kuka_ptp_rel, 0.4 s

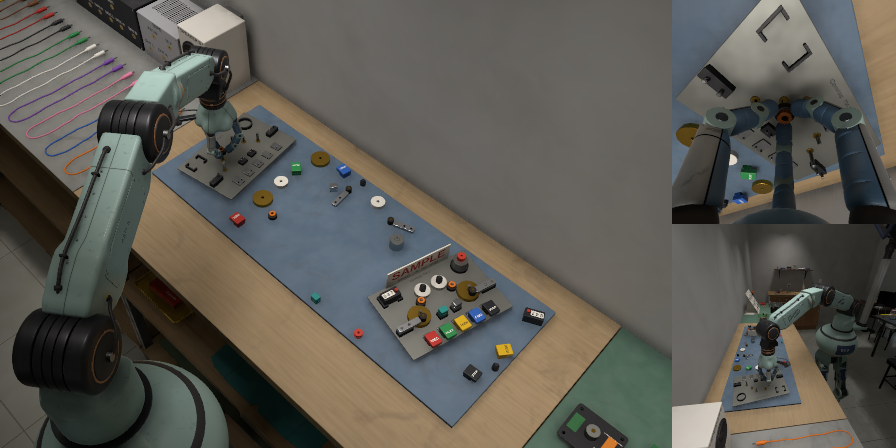R joints 57 64 48 5 64 2, 368 -581 911, 2 -1 -100, 49 -87 2, 16, tips 0 -15 146, 14 8 146, -15 8 146. Torso joints 310. Base. Camera -644 110 2085, 43 -47 -77, -72 -69 2

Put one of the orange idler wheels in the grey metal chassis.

PTP_REL {A1 -0.18, A2 0.06, A3 1.16, A4 -0.39, A5 -1.83, A6 0.23}
GRIP(1.7)
